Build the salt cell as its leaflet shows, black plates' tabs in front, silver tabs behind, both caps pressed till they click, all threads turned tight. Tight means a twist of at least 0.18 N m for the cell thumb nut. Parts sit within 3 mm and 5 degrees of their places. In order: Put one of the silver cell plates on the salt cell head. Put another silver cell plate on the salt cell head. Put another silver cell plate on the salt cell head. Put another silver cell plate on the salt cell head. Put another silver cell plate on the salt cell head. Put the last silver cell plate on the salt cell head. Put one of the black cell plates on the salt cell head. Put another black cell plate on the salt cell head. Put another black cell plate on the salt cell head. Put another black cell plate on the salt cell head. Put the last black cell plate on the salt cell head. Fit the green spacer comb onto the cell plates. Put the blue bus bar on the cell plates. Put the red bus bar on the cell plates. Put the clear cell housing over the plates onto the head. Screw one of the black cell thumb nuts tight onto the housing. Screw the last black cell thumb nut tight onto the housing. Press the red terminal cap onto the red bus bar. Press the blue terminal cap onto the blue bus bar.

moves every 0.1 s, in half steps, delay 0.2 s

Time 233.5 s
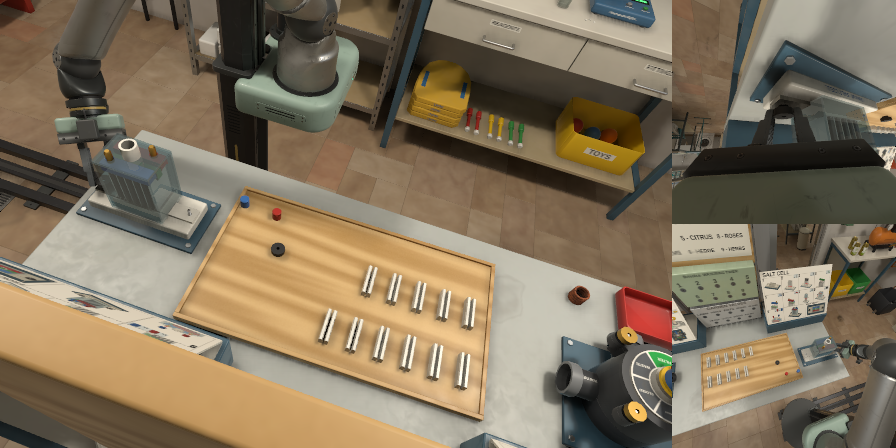C554 R401675387519573434596501528027e448563425

R502502502502500498509
hold
hold
R500500500500496500500
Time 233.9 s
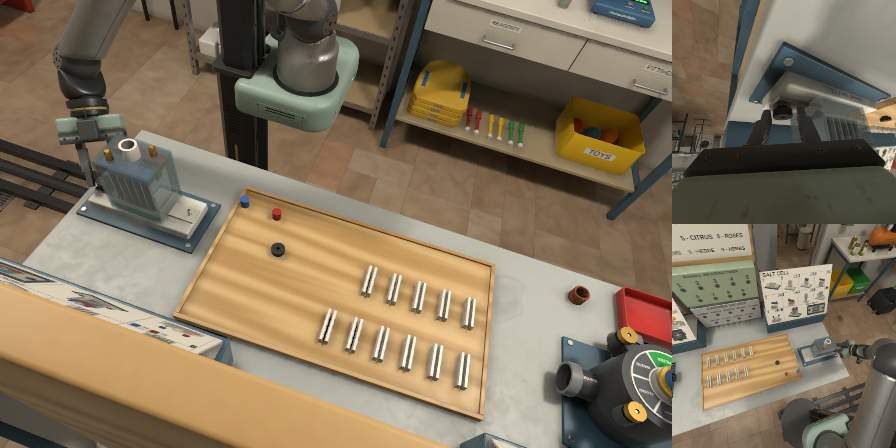C554 R401675387519573434596500528036e448563425

R500500500500480500500
R502500500500460500500
R504500501500430500500
R506500503498406500500
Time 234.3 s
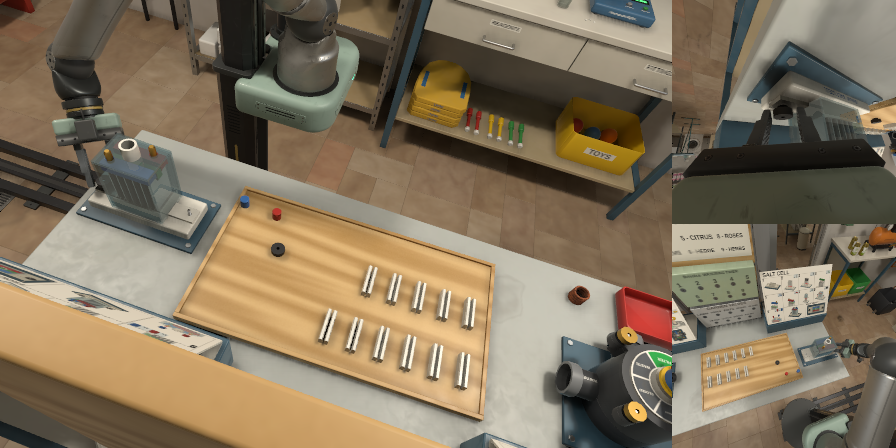C554 R401675387526573437592500539036e447564425

R503502506500396500500
R503500506500394500500
R503500506500394500500
R503502506500394500500
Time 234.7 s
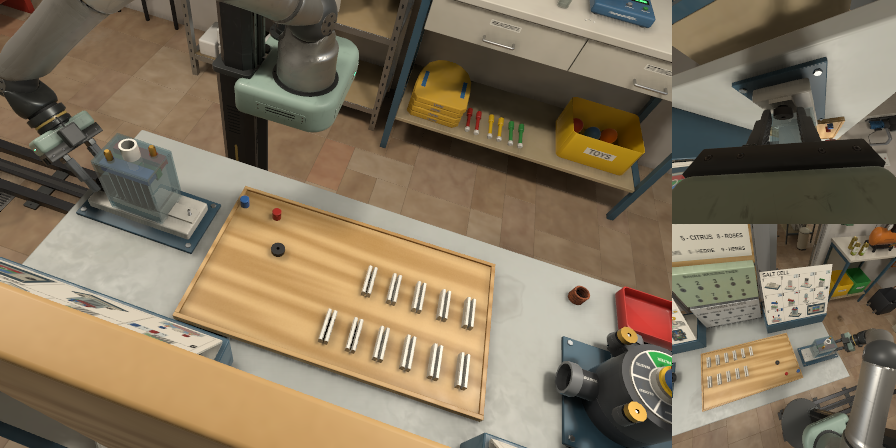C554 R402675388561573470544500590036e439577421

R501500506500392500500
R499500506500392500500
R497500506502396500500
R497500504502402500500
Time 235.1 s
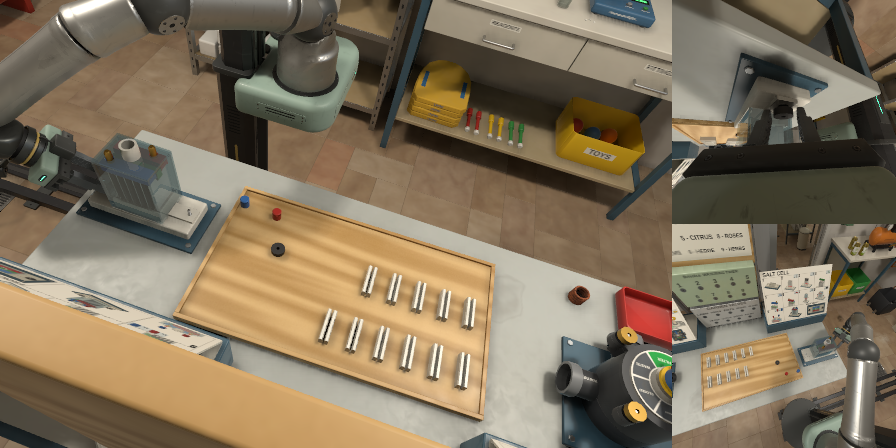C554 R402675390564573524464501593036e437591413

R498500502500426500500
R498500502500452500500
R498502502500478500500
R500502498500494502500
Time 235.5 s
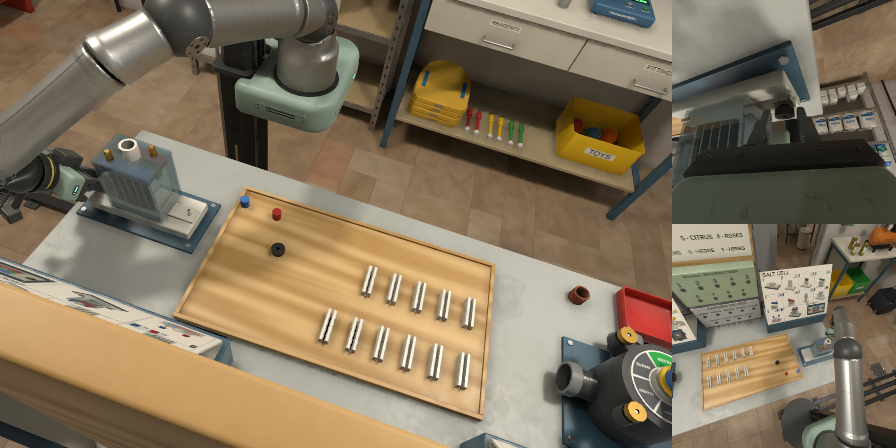C554 R402675391537573558415501553036e446594405

R500500500
R502500500500500500500
R500500500500500500464
hold
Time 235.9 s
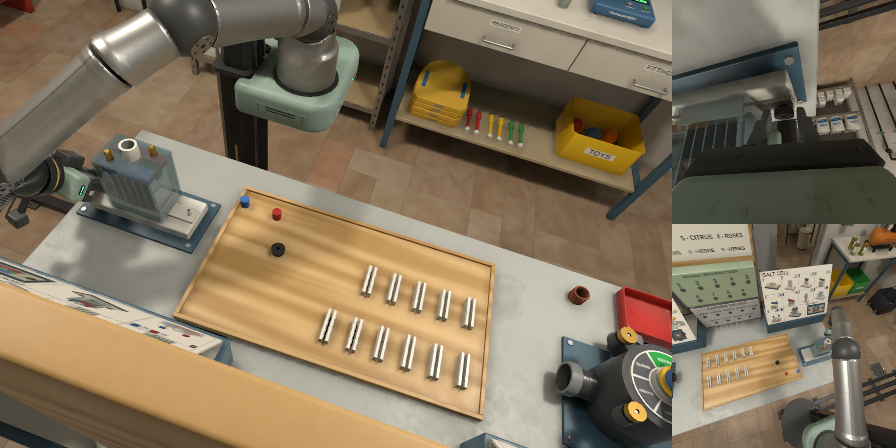C554 R401675391532573560412500547036e448593404

hold
hold
R502500500500504500500
R502500498500516500500
R504500499500534500500
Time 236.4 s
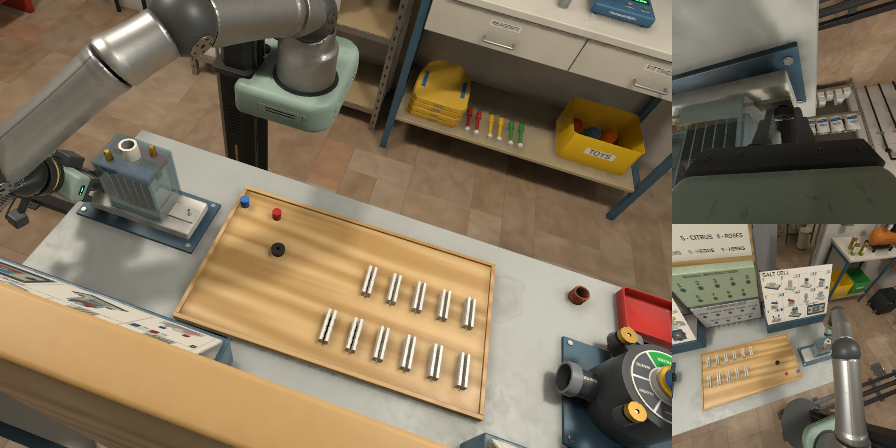C554 R401675391532573560412500547027e448593404

R504500499500558500500
R505500497500578500500
R505500497500588500500
R505500495498592500500e473474533
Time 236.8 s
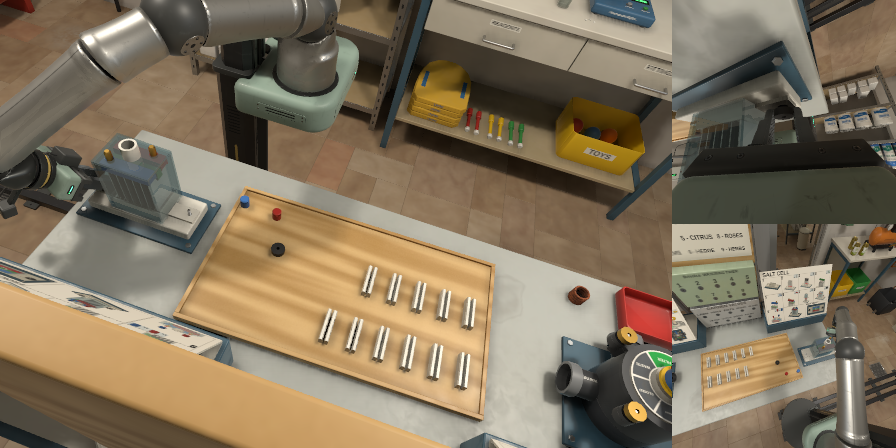C554 R402675391547573550428500569027e443595407

R503500494498592500500
R503500494500592500500
R501500494500592498500
R501500494500592498500
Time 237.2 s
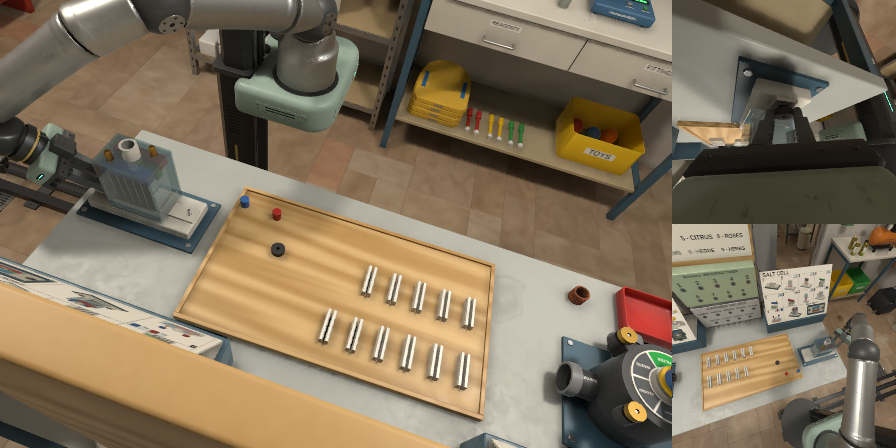C554 R402675389568573508488500599027e437589414

R499500494500592500500
R499500496500592500500
R499500496500590500500
R496500497500582500500
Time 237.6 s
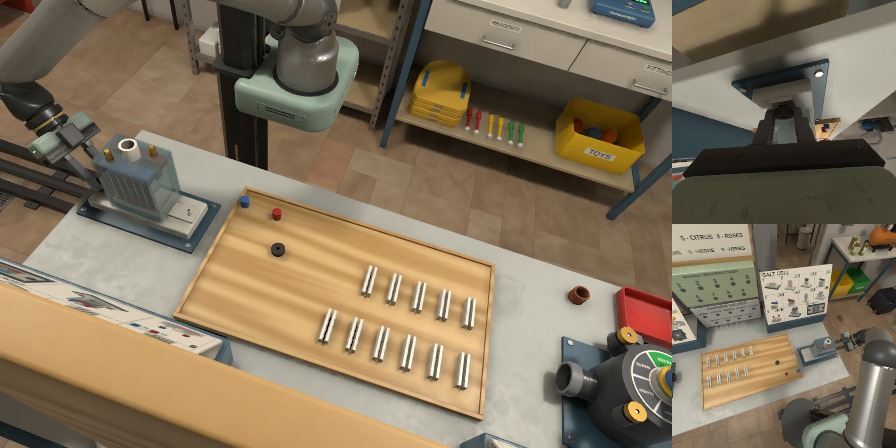C554 R402675388556573461556500583027e439576421

R498500500500560500500
R500500500500538500500
R502500502500518500500
R502500502
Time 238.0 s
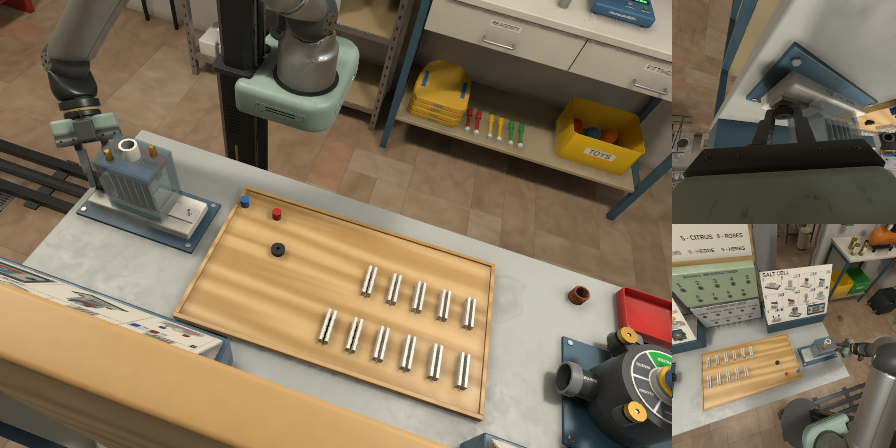C554 R401675387524573436593501536027e446564425

hold
hold
R502500502500498500510
R502500502500498500509
hold
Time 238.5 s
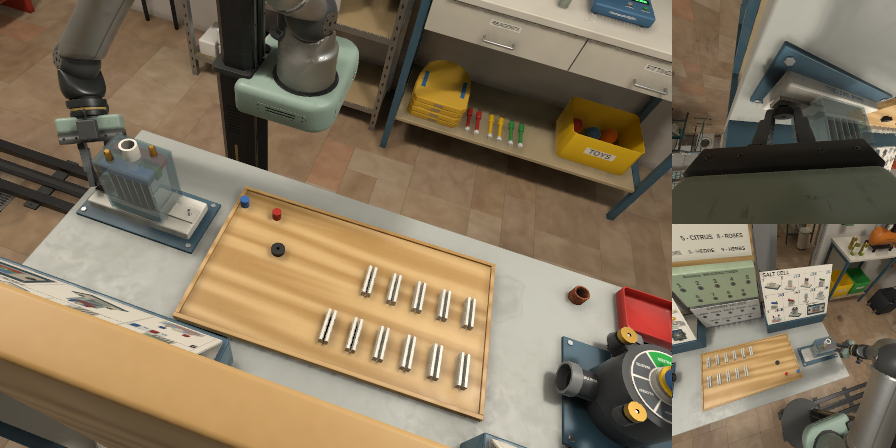C554 R401675387519573434596501528027e448563426

hold
R500500500502496500500
R502500500502482500500
R502500500500460500500
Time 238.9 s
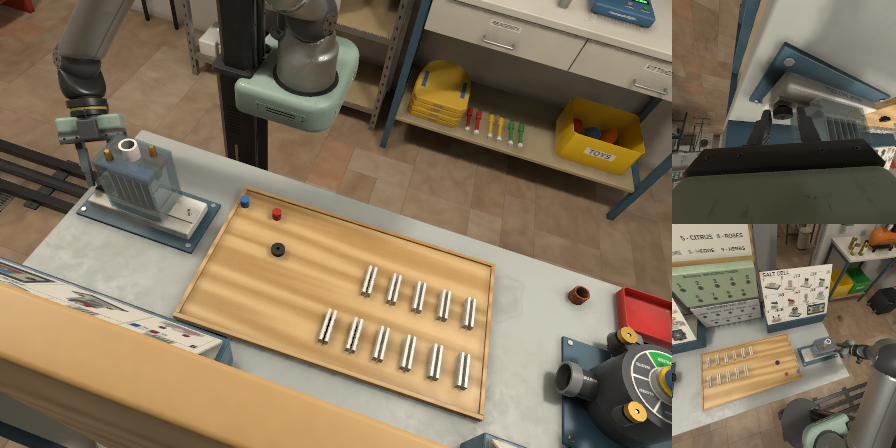C554 R401675388520573434596500529036e448563426

R504500501498430500500
R506502503500406500500
R505502505502396500500
R503500506500394498500
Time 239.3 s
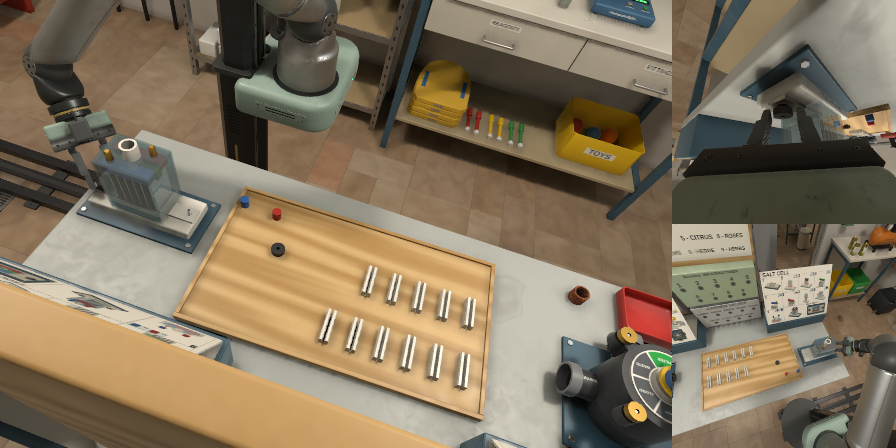C554 R402675388544573447576501565036e443568424

R503500506500394498500
R501502508500394500500
R501500506500392500500
R499500506500392500500e527550449
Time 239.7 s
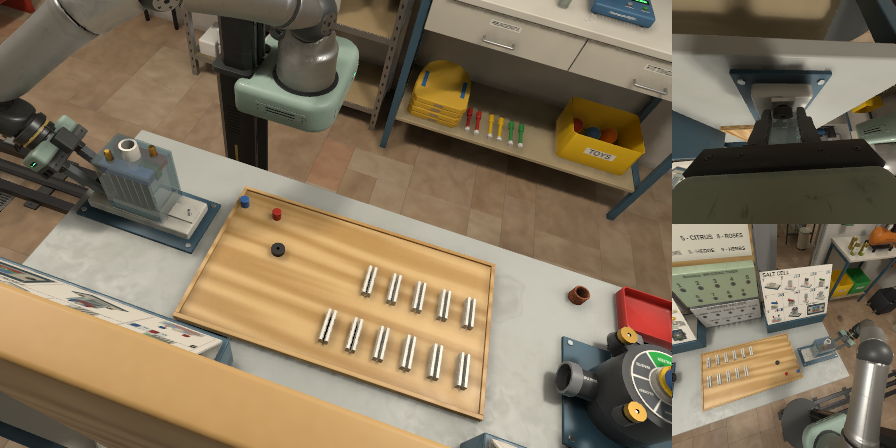C554 R402675389568573496505500600036e436584418

R497500504500394500500
R497500504502402500500
R497500504502426502500
R498500502500454502500
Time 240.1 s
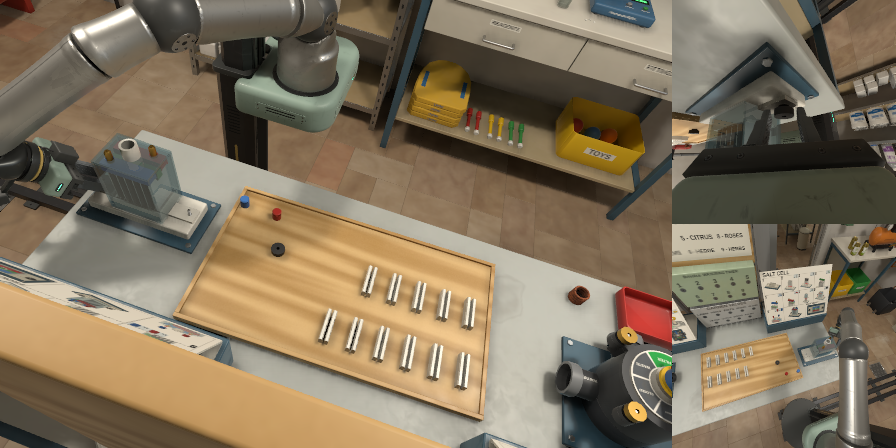C554 R402675391550573547431501572036e441595408

R498500502500478500500
hold
hold
R502500500500500500464
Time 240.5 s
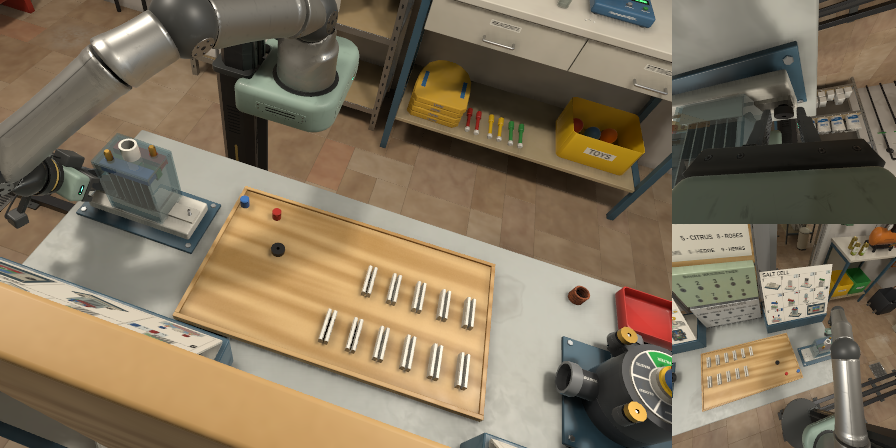C554 R401675391533573560412500548036e448593403

hold
hold
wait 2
R502500498500510500500
R502500498500524500500
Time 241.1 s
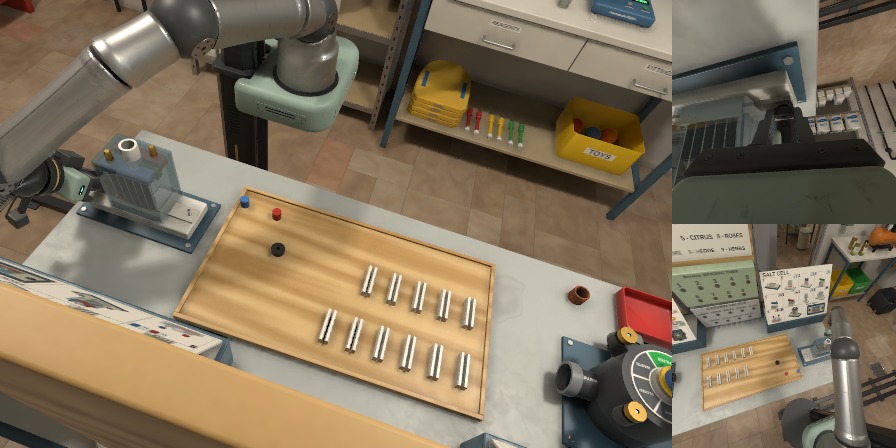C554 R401675391533573560412500548027e449593403

R505500497500546500500
R505500497500570500500
R505502495498584500500
R505502495498588500500
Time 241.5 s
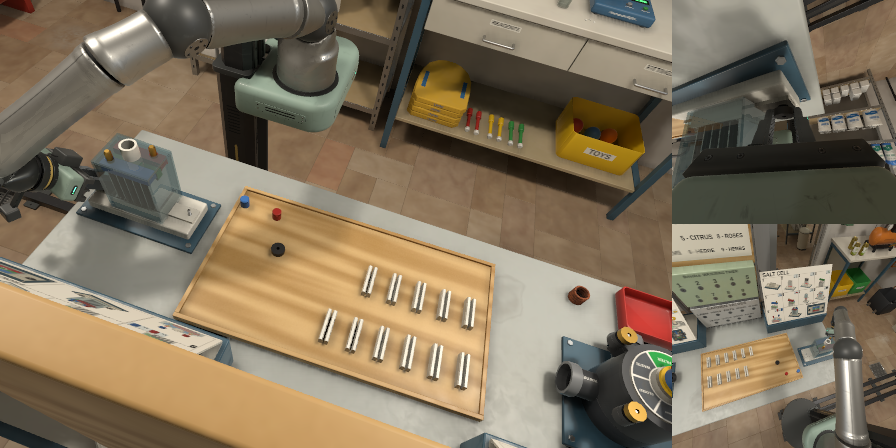C554 R402675391544573553423500564027e445595405

R505502495500592500500
R503502494500592500500
R503502494500592500500
R501502494500592500500
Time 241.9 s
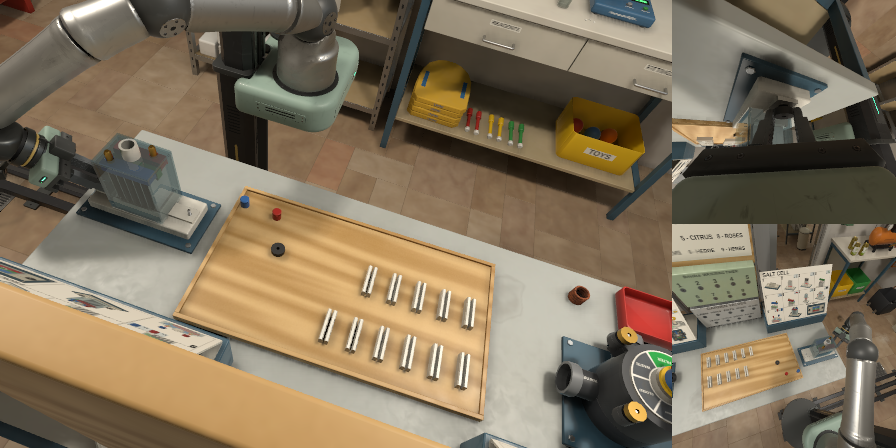C554 R402675390567573514480500598027e437591414

R499502494500592500500
R499502494500590500500
R499502496500588500500e536440519
R496502497500586500500
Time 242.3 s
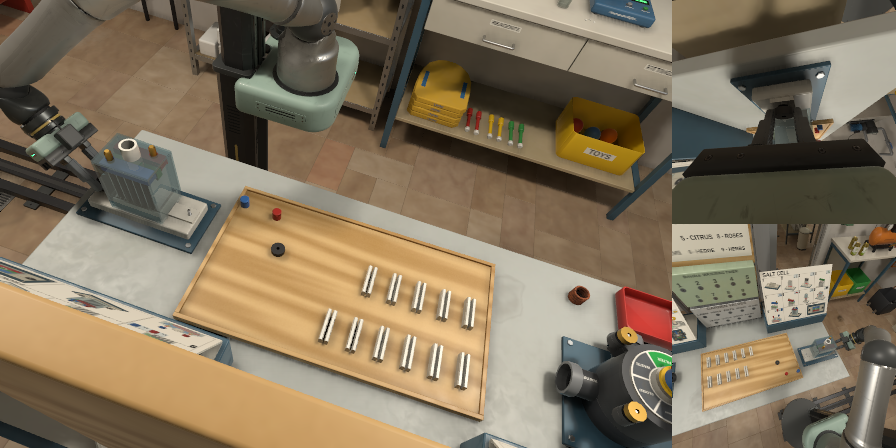C554 R402675388560573466550500587027e438577421

R498502500502572500500
R498502500502548500500
R500502502502526500500
hold
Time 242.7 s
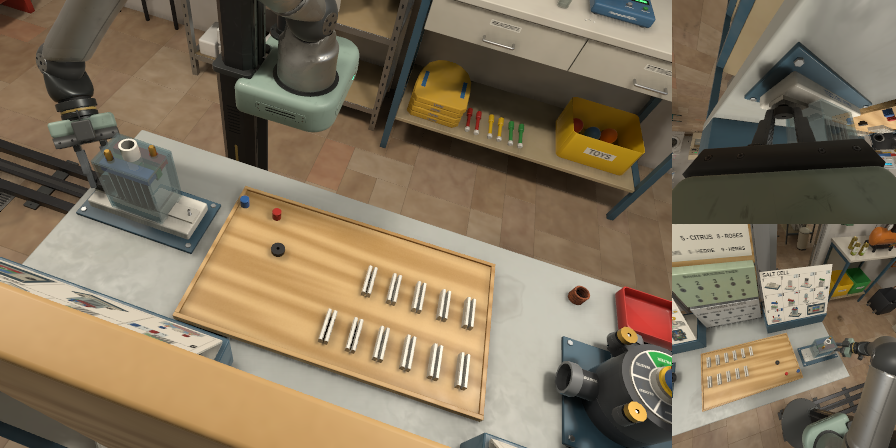C554 R401675387527572436592500539027e446565425

hold
R502502502502498500510
R502502502502498500509
hold
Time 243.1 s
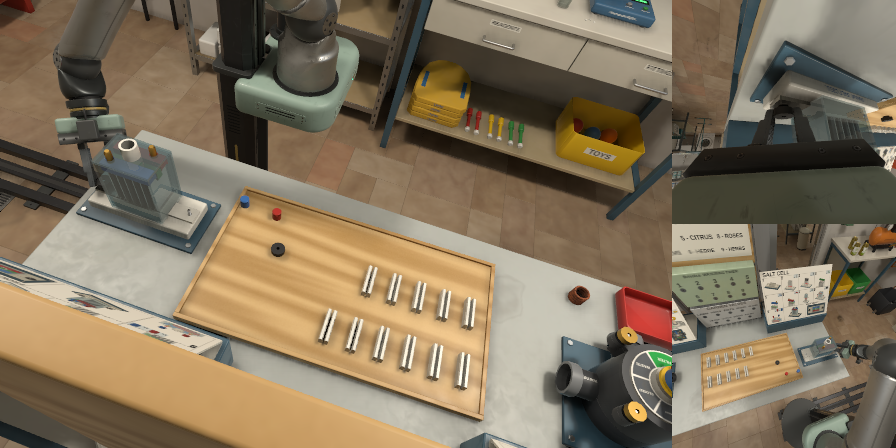C554 R401675387519573434596501528027e448563426

hold
R500500500500496500500
R502500500500480500500
R502500500500460500500
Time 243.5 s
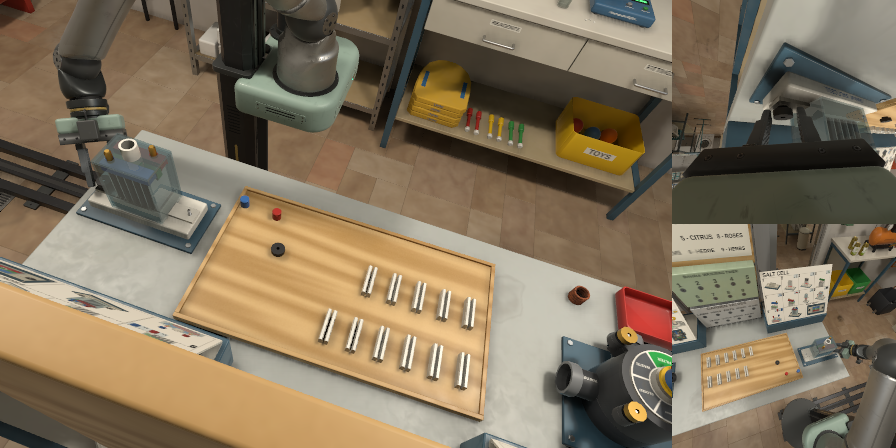C554 R401675387519573434596500528036e448563426

R504498501500430500500
R506500503500406500500
R503502505500396498500
R503500506500394498500
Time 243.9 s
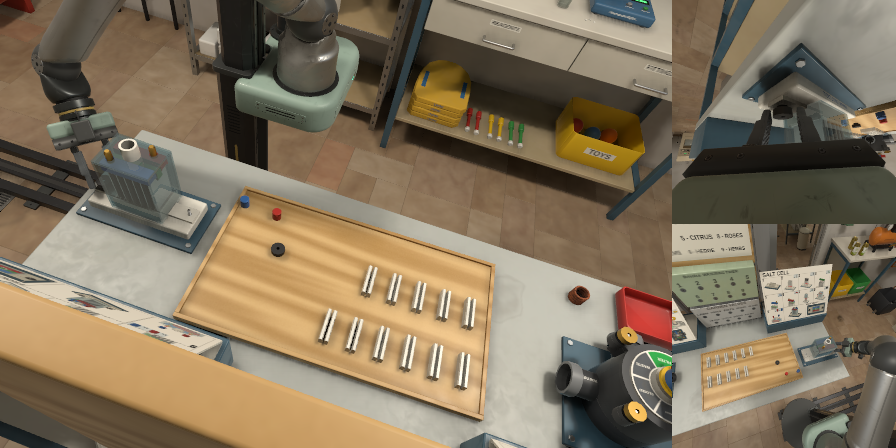C554 R402675387538573444582501557036e443568424

R503500508500394500500
R503500508500392500500
R501502506500392500500
R497502506500394500500
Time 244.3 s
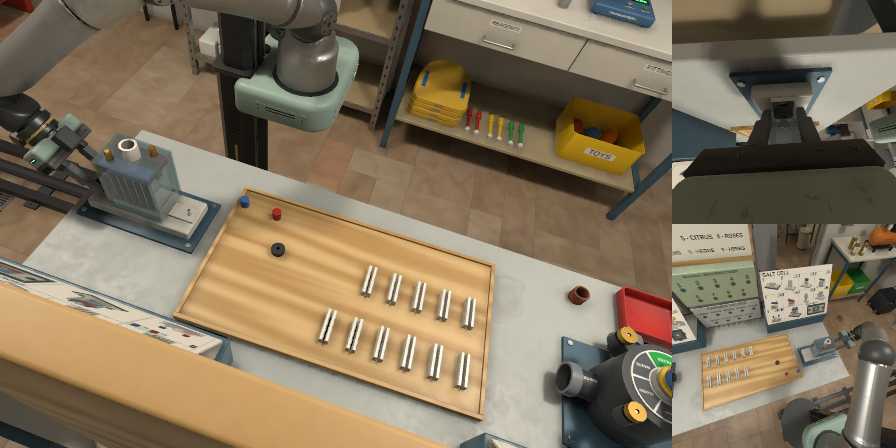C554 R402675389568573489515500599036e436584418

R497500504500396500500
R497500504502402500500
R498500502502426500500
R498500502500452500500
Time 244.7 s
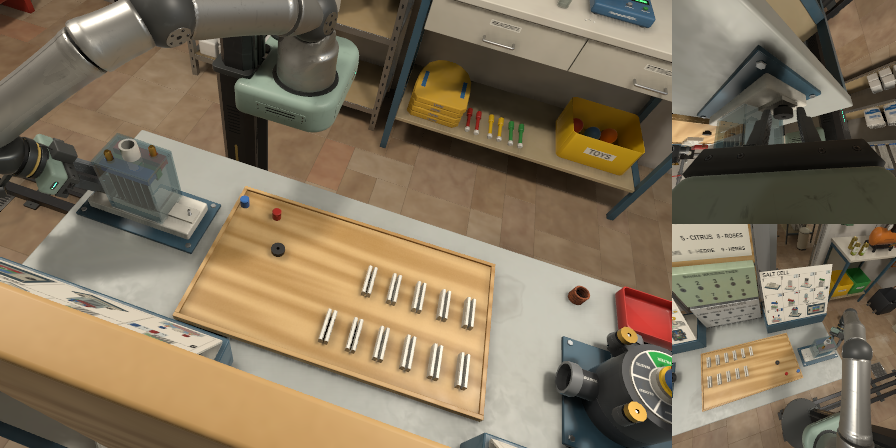C554 R402675390554573542438501578036e440594409

R498500502500476502500
hold
R500500500500500500500
hold
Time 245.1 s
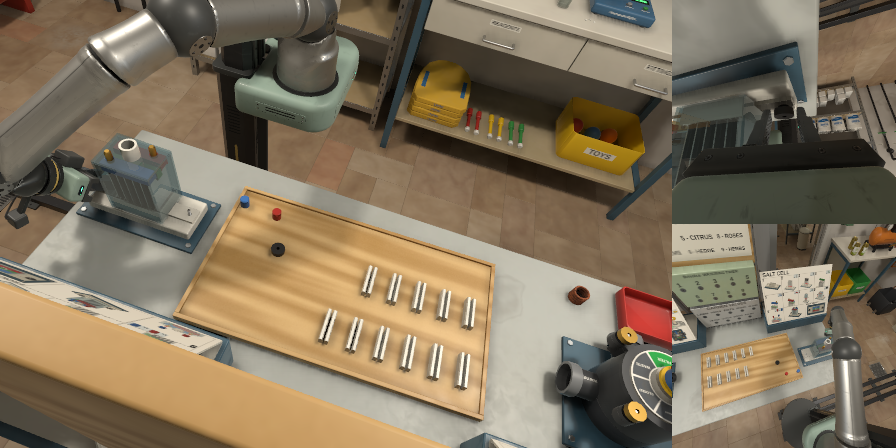C554 R401675391533573560412500547036e448593404

R500500500500500500464
hold
hold
hold
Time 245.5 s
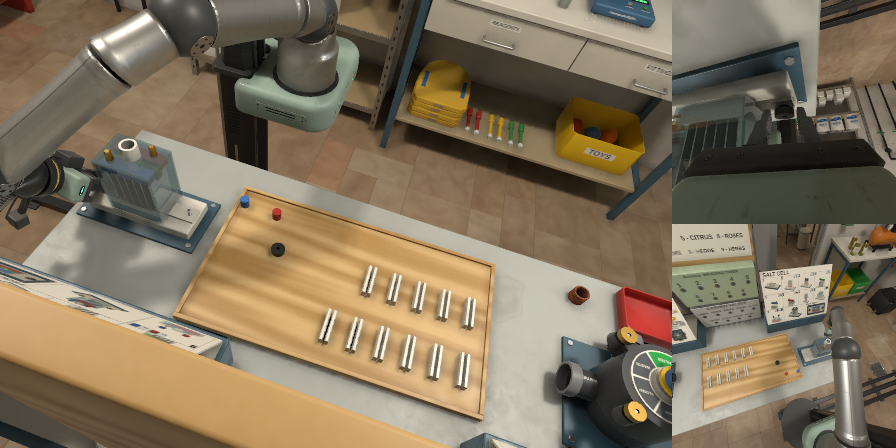C554 R401675391532573561412500547028e448593404

R502500500500504500500
R502500498500516500500
R504502499500534500500
R504502499498558500500
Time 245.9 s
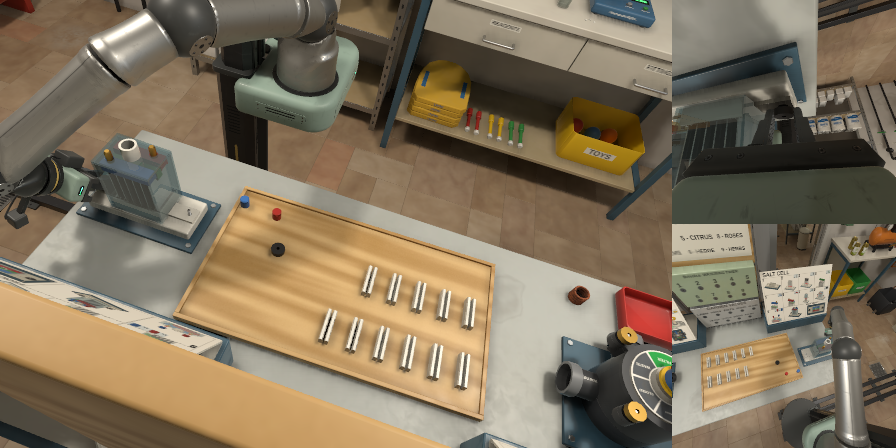C554 R401675391534573560413500549026e448593404

R506502497498578500500
R507502495500590500500
R505502495500592500500e473476535
R505502495500592500500
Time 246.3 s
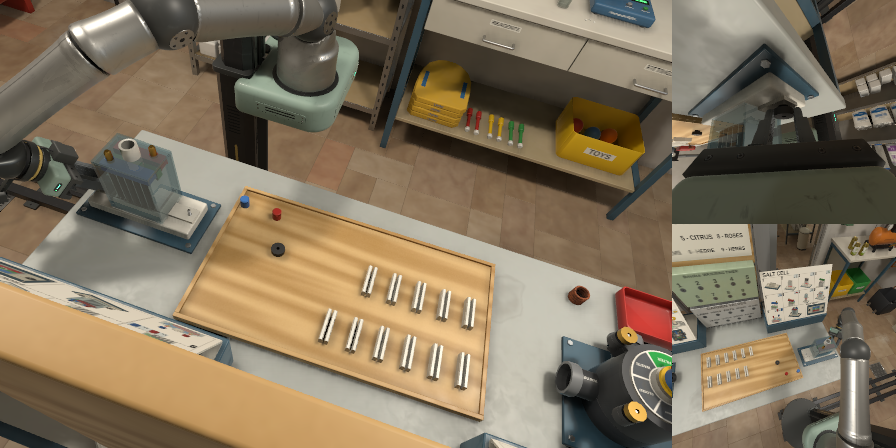C554 R402675390558573536447500585026e440594409

R503502494500592500500
R503502494498592500500
R501502494498592500500
R501502494500592498500
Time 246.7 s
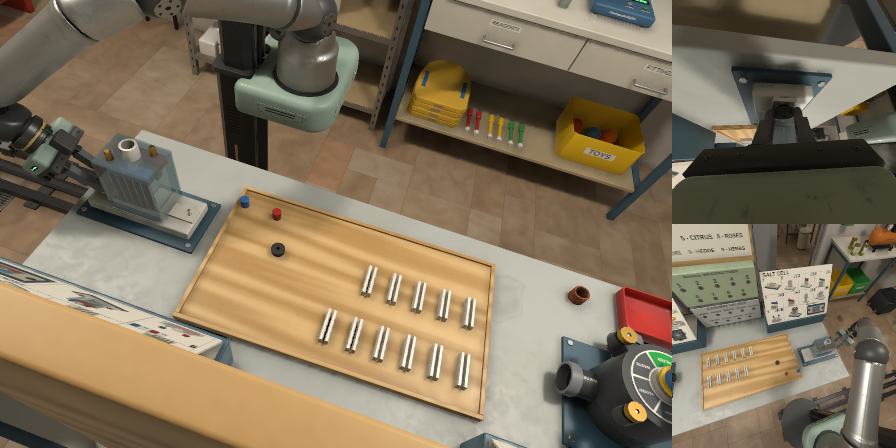C554 R402675389567573490515500599026e436586417

R499502496500592498500
R499502496500590500500e538440517
R498502498502582500500
R498502500502560498500
